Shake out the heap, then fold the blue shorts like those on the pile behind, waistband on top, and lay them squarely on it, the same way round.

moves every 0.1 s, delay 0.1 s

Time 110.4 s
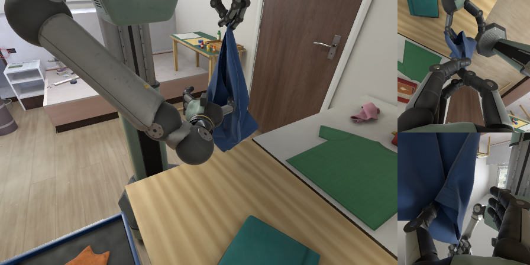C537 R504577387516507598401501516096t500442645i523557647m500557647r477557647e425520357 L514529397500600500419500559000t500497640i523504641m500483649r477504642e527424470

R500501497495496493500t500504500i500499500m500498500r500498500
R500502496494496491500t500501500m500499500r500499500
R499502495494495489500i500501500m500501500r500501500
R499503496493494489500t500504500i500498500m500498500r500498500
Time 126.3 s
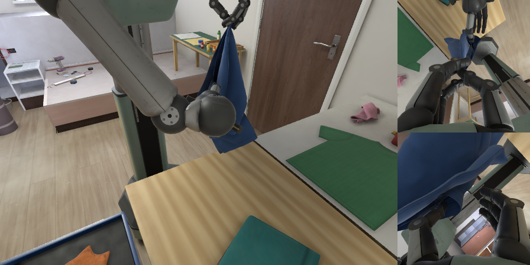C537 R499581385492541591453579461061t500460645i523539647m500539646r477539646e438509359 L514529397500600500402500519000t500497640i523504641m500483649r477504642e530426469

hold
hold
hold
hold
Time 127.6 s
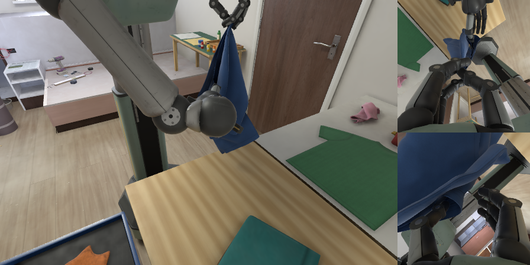C537 R500582385492541591453579461053t500464645i523535647m500535646r477535646e438509360 L514529397500600500402500519000t500497640i523504641m500483649r477504642e530426469

R499500503t500505500i500495500m500495500r500495500
R499500504i500499500m500499500r500499500
R500500504t500510498i500495499m500495499r500495499
R500500504t500503500i500497500m500497500r500497500
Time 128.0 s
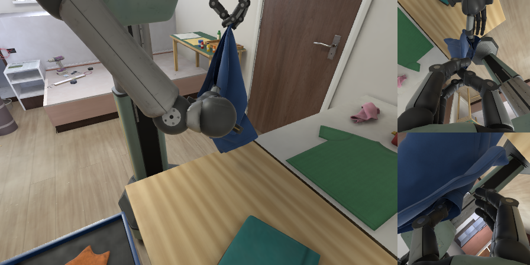C537 R500582386492541591453579461044t500468645i523530647m500530647r477530647e438510360 L514529397500600500402500519000t500497640i523504641m500483649r477504642e530426469

R499500504t500504500i500495500m500496500r500496500
R499500504t500504500i500496500m500496500r500496500
R499500505t500504500i500495500m500496500r500496500
R499500505i500496500m500496500r500496500
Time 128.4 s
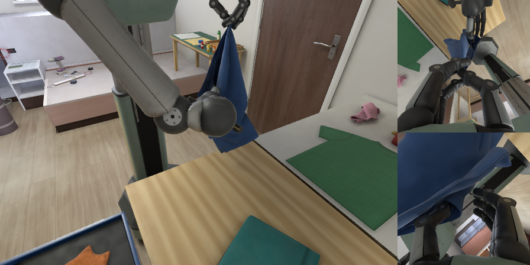C537 R500583387493541591453579461034t500474645i523525646m500526646r477526646e439509360 L514529397500600500402500519000t500497640i523504641m500483649r477504642e530426469

Rt500503499i500498500m500499500r500499500
R499499502t500508498i500496499m500496499r500496499
Rt500501500i500499500m500498500r500498500
Rt500502500i500498500
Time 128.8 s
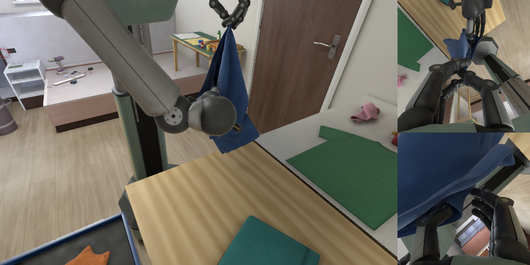C537 R500583388492541591453579461026t500478644i523522646m500522646r477522646e439509360 L514529397500600500402500519000t500497640i523504641m500483649r477504642e530426469

Rt500497502i500501501m500500501r500500501
Rt500498501
Rt500500501i500499500m500499500r500499500
Rt500504500i500495500m500496500r500496500
Rt500501500i500499500m500499500r500499500
Rt500506498i500497499m500497499r500497499
Rt500501500i500498500m500499500r500499500
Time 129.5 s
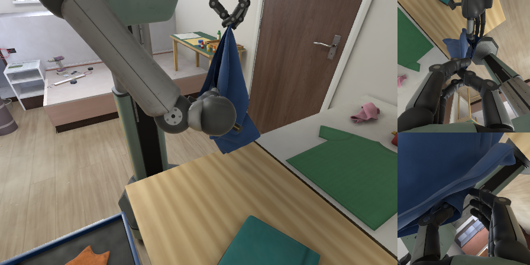C537 R500583388492541591453579461020t500481645i523519647m500519646r477519646e439509360 L514529397500600500402500519000t500497640i523504641m500483649r477504642e530426469

Rt500502500i500499500
Rt500506498i500496499m500497499r500497499
Rt500512495i500493498m500493498r500493498
Rt500501500i500498500m500498500r500498500
Rt500500502i500497501m500498501r500498501
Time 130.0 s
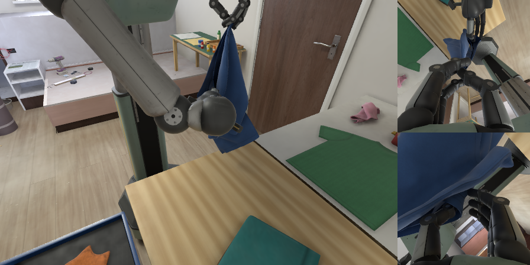C537 R500583388493541591453579461011t500487643i523514646m500515645r477515645e439509360 L514529397500600500402500519000t500497640i523504641m500483649r477504642e530426469

Rm500498501r500498501
Rt500498502i500501501m500499501r500499501
Rt500503499i500498499m500498499r500498499
Rt500501500i500499500m500499500r500499500
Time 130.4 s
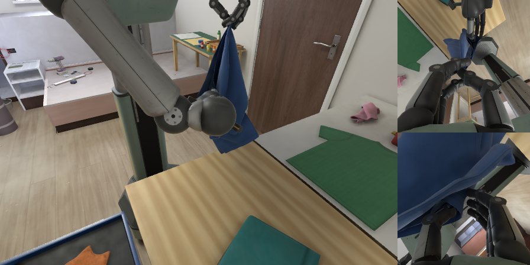C537 R500583388492541591453579461009t500486645i523513647m500513647r477513647e439509360 L514529397500600500402500519000t500497640i523504641m500483649r477504642e530426469

Rt500502500
Rt500507497i500496499m500496499r500496499
Rt500501500i500498500m500498500r500498500
Rt500503501i500496500m500496500r500496500
Ri500496501m500497501r500497501
Rt500503501i500496500m500496500r500496500
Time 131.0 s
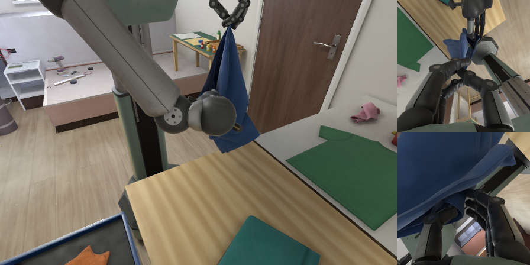C537 R500583388492541591453579461002t500490644i523509646m500510646r477510646e439509360 L514529397500600500402500519000t500497640i523504641m500483649r477504642e530426469

Rt500504500i500495500m500495500r500495500
Rt500505500i500495500m500494500r500495500
Rt500506500i500495500m500493499r500495500
Rt500502499m500496499r500495500
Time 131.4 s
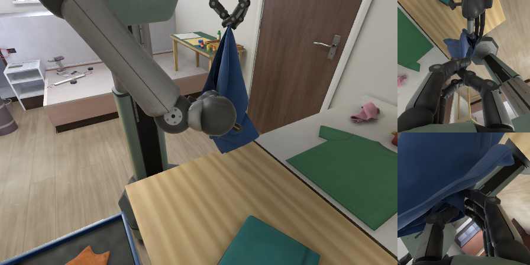C537 R500583388492541591453579461000t500491646i523504647m500509648r477505647e439509360 L514529397500600500402500519000t500497640i523504641m500483649r477504642e530426469

Rt500512495i500495498m500491496r500496498
Rt500520490i500491496m500485494r500492496
Rt500525485i500489494m500482492r500490494
Rt500524486r500492496
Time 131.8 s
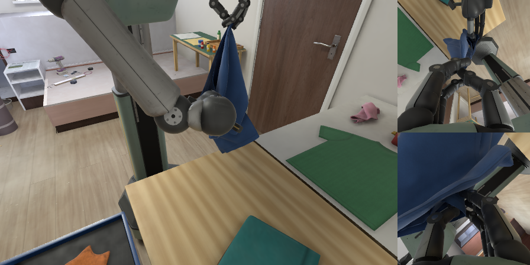C537 R500583388492541591453579461000t500493646i523498645m500509648r477499645e439509360 L514529397500600500402500519000t500497640i523504641m500483649r477504642e530426469

Ri500496498r500496498
hold
hold
hold
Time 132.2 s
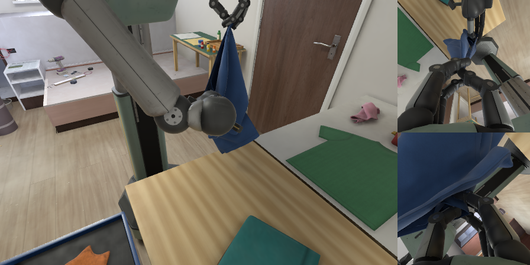C537 R500583388493541591453579461000t500496645i523490641m500512649r477492641e439509360 L514529397500600500402500519000t500497640i523504641m500483649r477504642e530426469

hold
hold
hold
Re501502500
Re500495499
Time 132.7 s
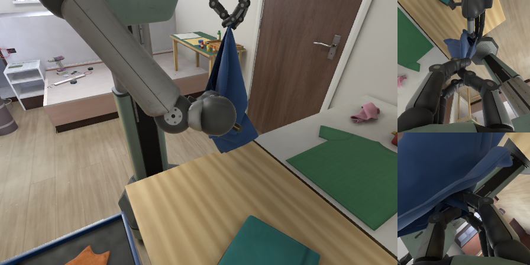C537 R500583388492541591453579461000t500496645i523490641m500512649r477492641e439509360 L514529397500600500402500519000t500497640i523504641m500483649r477504642e530426469

Re500490498
Re501492498
Re501493499
R499500501e502493499
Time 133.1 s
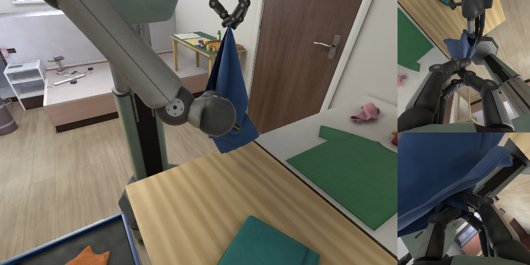C537 R500583388492540591453579461000t500496645i523490641m500512649r477492641e439505359 L514529397500600500402500519000t500497640i523504641m500483649r477504642e530426469

Re503493500
hold
hold
R499499501499499500500e507498503
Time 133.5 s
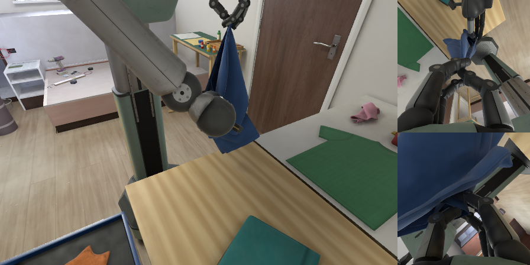C537 R500583388493540591453579461000t500496645i523490641m500512649r477492641e439501359 L514529397500600500402500519000t500497640i523504641m500483649r477504642e530426469

Re508498504
hold
Re508503504
Re510504507
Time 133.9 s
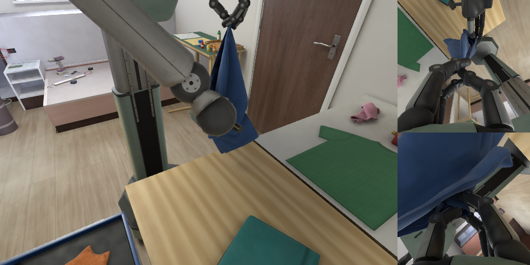C537 R500583388492541591453579461000t500498644i523490641m500513650r477492641e440500359 L514529397500600500402500519000t500497640i523504641m500483649r477504642e530426469

Re512505507
R499500502e513506509
R499499502499500500500e510504507 L500498502500499499500
R497498500498501500500 L500498502500496500500
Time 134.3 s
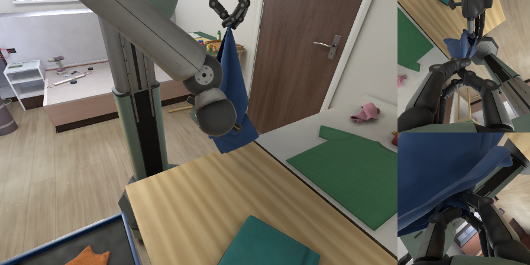C537 R500583388492541591453579461000t500498644i523490641m500513650r477492641e443501362 L514529397500600500402500519000t500497640i523504641m500483649r477504642e530426469

R496496499496501501500 L500499502500492500500
R495494498495502501500 L501499503500489500500
R495494498494502501500 L502499503500488500500
R494493497493502501500 L502500503500486500500e502502499
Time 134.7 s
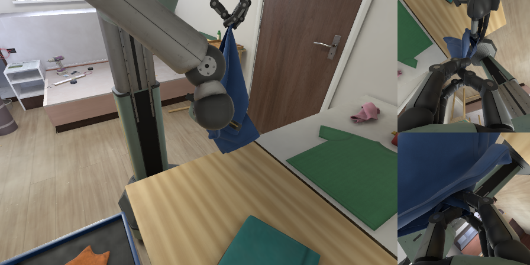C537 R499582387494545589452577458000t500498644i523490641m500513650r477492641e441498360 L515529397500600500400500509000t500497640i523504641m500483649r477504642e531427469

R494492497492503501500t500517489 L502500503500485500500
R493493497492503502500 L502500504500485500500
R494492497493502502500 L502500503500485500500
R494492497493502501500t500515491 L503501503500485500500
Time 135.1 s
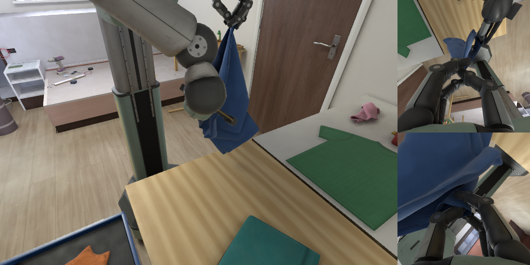C537 R497579385497555584449571452000t500501642i523490641m500514650r477491641e435492357 L516529398500600500401500487000t500497640i523504641m500483649r477504642e533427470

R495492497492503501500 L503501503499485500500
R495492497492503501500 L502501504500485500500
R495492497493503501500 L502501504500484500500
R495492498493503501500 L502501503500485499500
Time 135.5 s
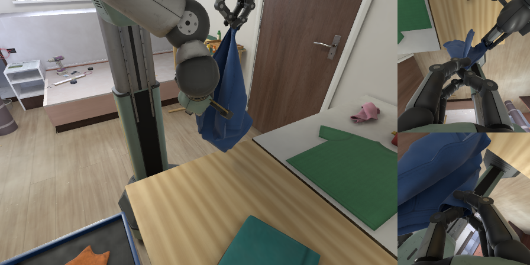C537 R495577383499564577445564446000t500502642i523490641m500514650r477491641e429486354 L517530399500600500407500464000t500497640i523504641m500483649r477504642e536429471

R495493498492503502500 L502502503500485499500
R495492497492503502500e493494499 L502502503500485500500
R495492497493502501500 L502502503500485501500
R495492498493502501500 L502502503500485500500
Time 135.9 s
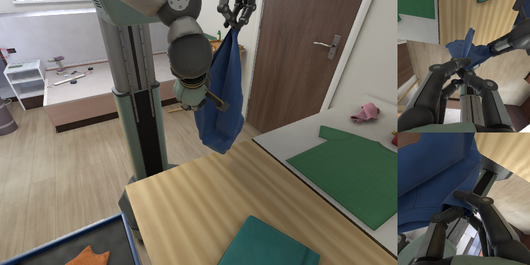C537 R493574381501572569442557442000t500502642i523490641m500514650r477491641e424482353 L519531400500600500417500444000t500497640i523504641m500483649r477504642e538431470

R496492498493503501500 L502502503500485500500
R495492498493503501500 L502502503499485500500
R495492498492503502500 L502502503499485500500
R496492498492503502500 L502503503500485500500e502503497
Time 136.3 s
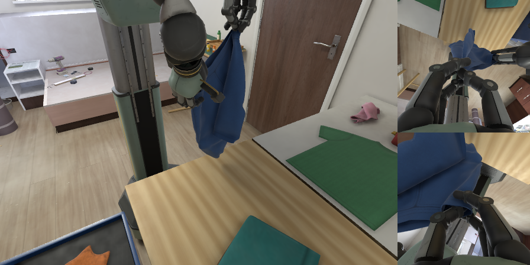C537 R491571379503579561438549439000t500502642i523490641m500514650r477492641e419478352 L520532400500600500433500426000t500497640i523504641m500483649r477504642e541433471

R496492498493502501500 L502503503500484500500
R495492498493502501500 L502503503500484500500
R495492498492503502500 L502504503500484500500
R496491498492503501500 L502504502500485500500
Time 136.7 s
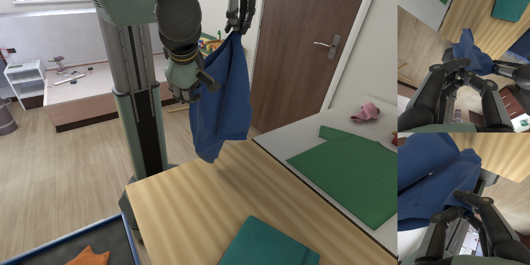C537 R489568378503585552435541436000t500502642i523490641m500514650r477492641e416474352 L521534401500600500452500412000t500497640i523504641m500483649r477504642e542434471

R497491498493503501500 L502504502500485500500
R496492498493503501500 L502505503500485500500
R496492498493503502500 L502506503500484500500
R496492498493502502500 L502506503500484500500
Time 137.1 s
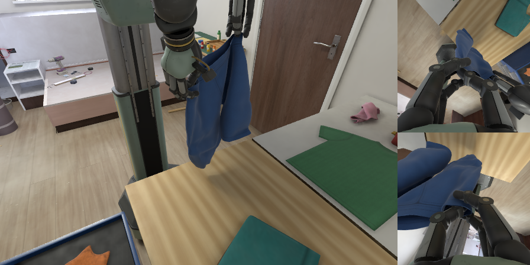C537 R488565376504591542431533435000t500502642i523490641m500514650r477492641e414469353 L522537401500600500474500403000t500497640i523504641m500483649r477504642e545437470

R497491498492502501500 L503506502499484500500
R496492498492503501500 L503507502499485500500
R496491499493503501500 L502508502500485500500
R496491499493503502500 L502508502500484500500e503506495
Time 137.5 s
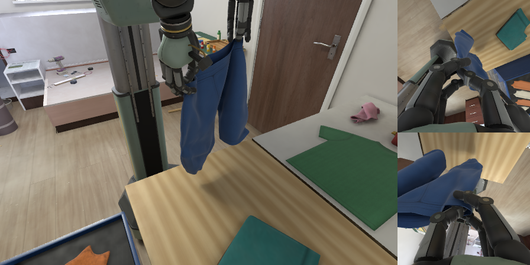C537 R487562374504595531428524435000t500502642i523490641m500514650r477492641e413465354 L523540402500600500498500400000t500497640i523504641m500483649r477504642e548440470

R496491498492503502500 L502508502500484500500e503506496
R497492498492503501500 L502508502500485500500e504508496
R497492498492502501500 L502509502500485500500e505509496
R497491498493502501500 L502509501499484500500e505508496
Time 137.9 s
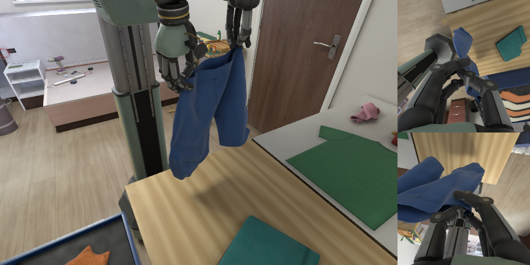C537 R485558373503598520425515436000t500502642i523490641m500514650r477492641e412461356 L524544402500600500521500402000t500497640i523504641m500483649r477504642e549443469

R497491499493503501500 L502510502500484500500
R497491499493503502500 L502510502500485500500
R497492499493503502500 L501509501500485500500
R498492499493502501500 L501508501499486500500
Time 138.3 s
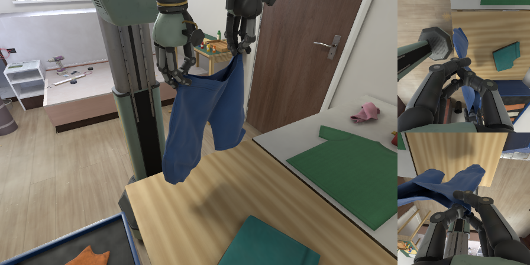C537 R484555371501600509422507438000t500502642i523490641m500514650r477491641e413457358 L526548403500600500544500410000t500497640i523504641m500483649r477504642e552446467

R497494499494502501500 L501506502499489500500
R497495500496502501500 L501505502500492500500
L500503501500495500500
R499498501499500500500
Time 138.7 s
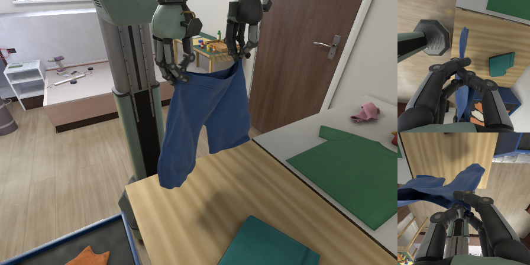C537 R483553370500600501420501440000t500502642i523490641m500514650r477491641e414454359 L526552403500600500559500419000t500497640i523504641m500483649r477504642e553449467

hold
hold
hold
L500499502
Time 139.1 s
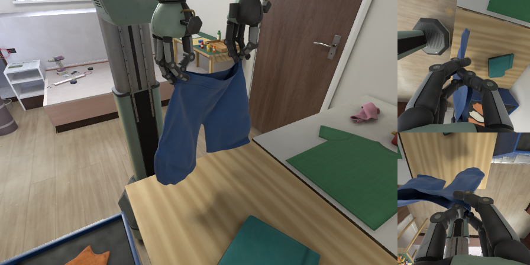C537 R483552370500600500420500440000t500502642i523490641m500514650r477491641e414453359 L526552402500600500560500420000t500497640i523504641m500483649r477504642e553449467

hold
hold
hold
hold
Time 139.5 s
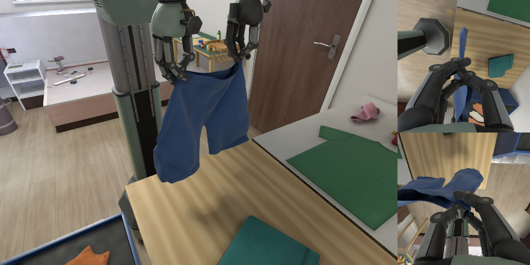C537 R483552370500600500420500440000t500502642i523490641m500514650r477491641e414453359 L526552403500600500560500420000t500497640i523504641m500483649r477504642e554449467

hold
hold
hold
hold
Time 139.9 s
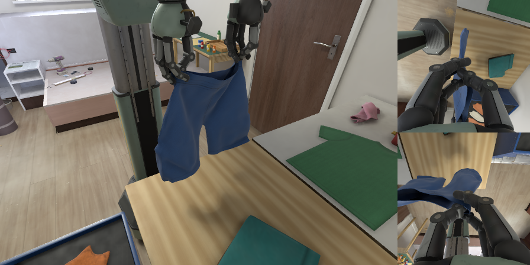C537 R483552370500600500420500440000t500502642i523490641m500514650r477491641e414453359 L526552403500600500560500420000t500497640i523504641m500483649r477504642e554449467

hold
hold
hold
hold
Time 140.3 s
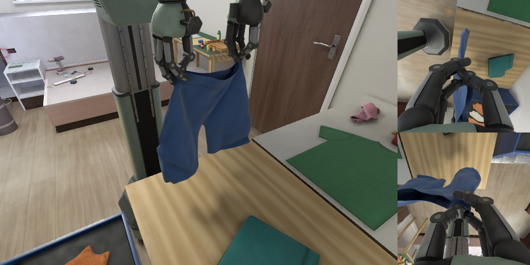C537 R483552370500600500420500440000t500502642i523490641m500514650r477491641e414453359 L526552403500600500560500420000t500497640i523504641m500483649r477504642e554449467

hold
hold
hold
hold
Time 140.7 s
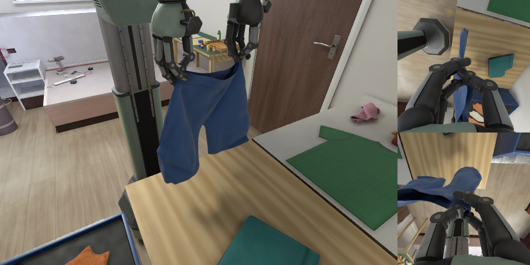C537 R483552370500600500420500440000t500502642i523490641m500514650r477491641e414453359 L526552403500600500560500420000t500497640i523504641m500483649r477504642e554449467

hold
hold
hold
hold
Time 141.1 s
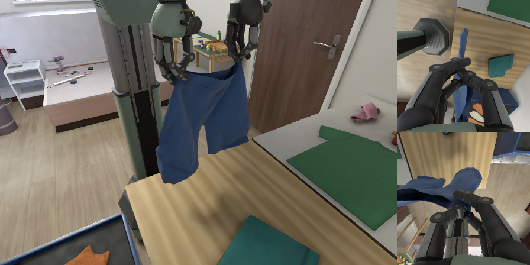C537 R483552370500600500420500440000t500502642i523490641m500514650r477491641e414453359 L526552403500600500560500420000t500497640i523504641m500483649r477504642e554449467

hold
hold
hold
hold
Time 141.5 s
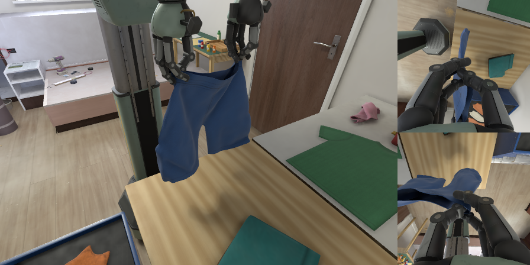C537 R483552370500600500420500440000t500502642i523490641m500514650r477491641e414453359 L526552403500600500560500420000t500497640i523504641m500483649r477504642e554449467

hold
hold
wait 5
R497499499 L501499502
R497496497 L503495502
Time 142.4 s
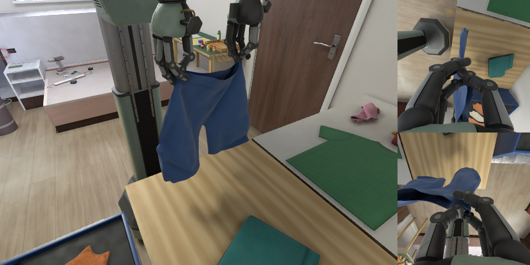C537 R483552370500600500420500440000t500502642i523490641m500514650r477491641e414453359 L526552403500600500560500420000t500497640i523504641m500483649r477504642e554449467

R502477492 L507477495
R509458486 L510458487
R514452482 L513453482e482479498
R511465486e510482515 L510466486e486487495
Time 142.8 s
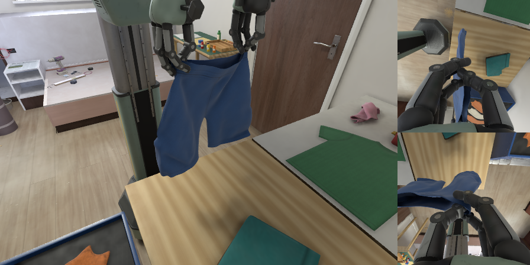C537 R485543366500600500420500440000t500502642i523490641m500514650r477491641e413449361 L530543400500600500560500420000t500497640i523504641m500483649r477504642e552446469

R491513512e499500500 L491513512e507510499
R469563542e490525482 L470562542e525531502
R477545532 L477545532
R511472485 L511473485
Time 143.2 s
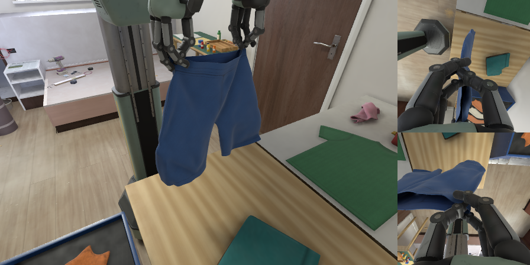C537 R481548370500600500420500440000t500502642i523490641m500514650r477491641e412450361 L526548405500600500560500420000t500497640i523504641m500483649r477504642e554448469

R528439462e514470522 L527439462e477475493
R503492497e504492506 L502492496
R472556538e494523485 L472556538
R482533524 L483533525
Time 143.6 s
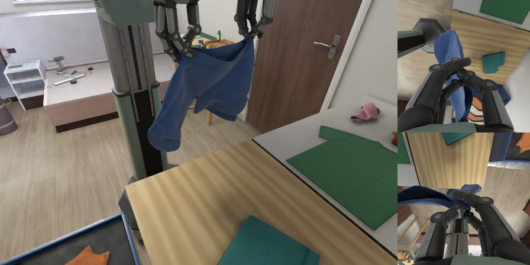C537 R485540365500600500420500440000t500502642i523490641m500514650r477491641e413445364 L530540399500600500560500420000t500496640i523504641m500483649r477504642e551445469

R518459476 L517459477
R525445467 L524445466
R496507507 L495507506e501503497
R469564542 L470564542
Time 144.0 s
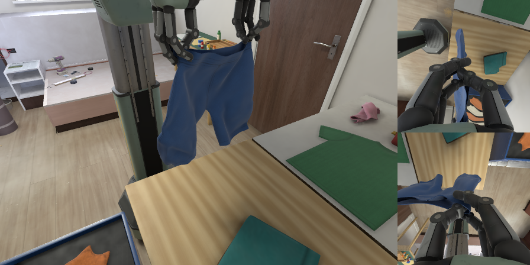C537 R486538364501600500420500440000t500502642i523490641m500514650r477491641e413445365 L531537398500600499560500420000t500496640i523504641m500483649r477504642e551444469

R477553531m500476490 L478553531
R498517502 L498517502e506516493
R509495487 L509495487
R510487487 L510487487
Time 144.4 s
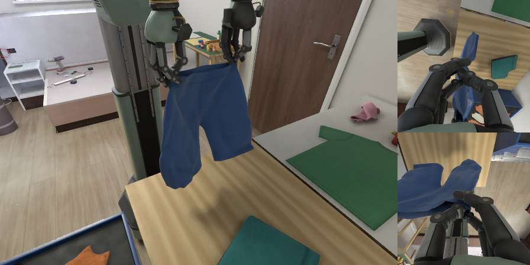C537 R479556373500600500420500440000t500502642i523490641m500514650r477491641e413453359 L524556407500600500560500420000t500496640i523504641m500483649r477504642e557453468

R507488492 L507488492
hold
hold
hold
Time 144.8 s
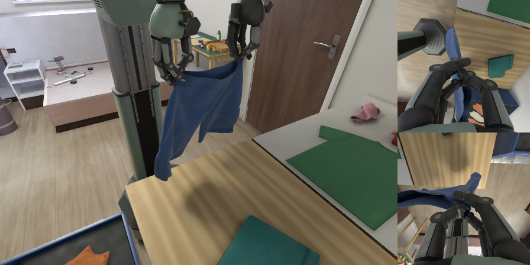C537 R483553369500600500420500440000t500502642i523490641m500514650r477491641e413452360 L527552403500600500560500420000t500496640i523504641m500483649r477504642e556452467

hold
R499499500 L499499500
hold
hold
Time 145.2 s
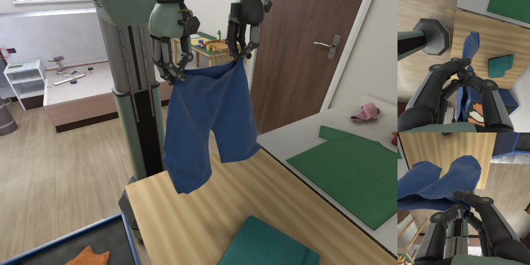C537 R482552369500600500420500440000t500502642i523490641m500514650r477491641e413452360 L527552403500600500560500420000t500496640i523504641m500483649r477504642e556452467

R499499501
L499499501
R500499501
hold
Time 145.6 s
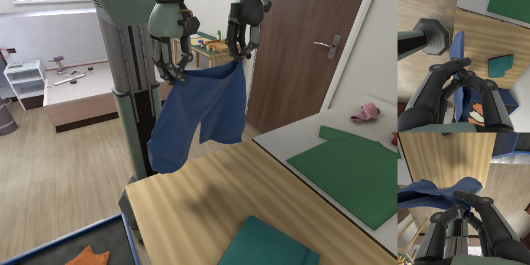C537 R482552369500600500420500440000t500502642i523490641m500514650r477491641e413452360 L527552403500600500560500420000t500496640i523504641m500483649r477504642e556452467

hold
hold
hold
hold
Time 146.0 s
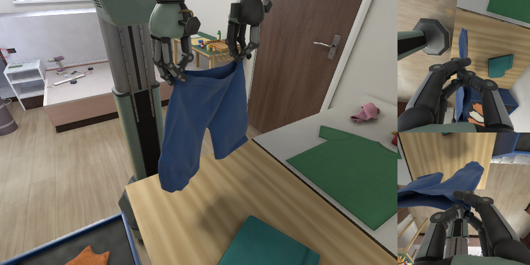C537 R483552369500600500420500440000t500502642i523490641m500514650r477491641e413452360 L527552403500600500560500420000t500496640i523504641m500483649r477504642e556452467

hold
R499499501
hold
hold
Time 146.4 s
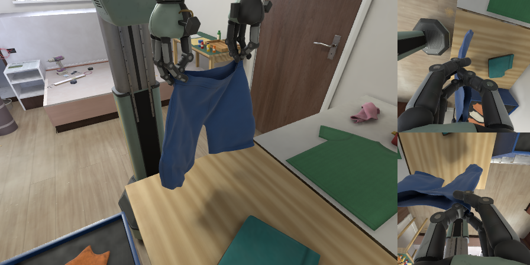C537 R482552369500600500420500440000t500502642i523490641m500514650r477491641e413452360 L527552403500600500560500420000t500496640i523504641m500483649r477504642e556452467

hold
hold
hold
hold
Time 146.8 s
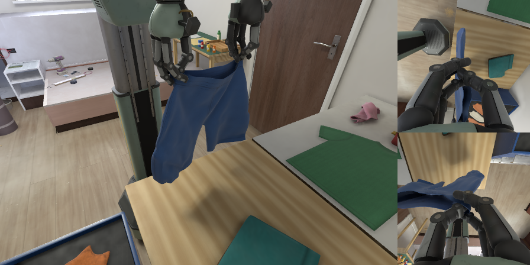C537 R482552369500600500420500440000t500502642i523490641m500514650r477491641e413452360 L527552403500600500560500420000t500496640i523504641m500483649r477504642e556452467

hold
hold
hold
hold
